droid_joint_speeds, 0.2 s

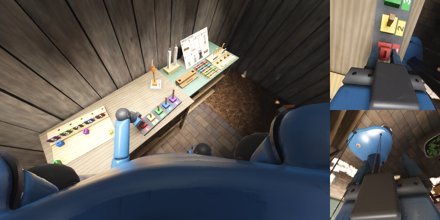R joints -9 -48 135 0 -86 9, 150 -204 856, 1 0 -100, 0 -100 0, 94. L joints -7 -7 117 14 -96 -43, 428 119 907, 20 -27 -94, -80 -60 0, 36. Torso joints 741. Base. Camera 94 -9 1648, 47 -7 -88, -14 -99 0

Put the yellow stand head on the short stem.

[0.00, 0.00, 0.00, 0.00, 0.00, 0.00, 0.00, 0.00, 0.04, 0.13, 0.01, -0.17, 0.04, 0.61, 0.000, 0.000, 0.000, 0.00]
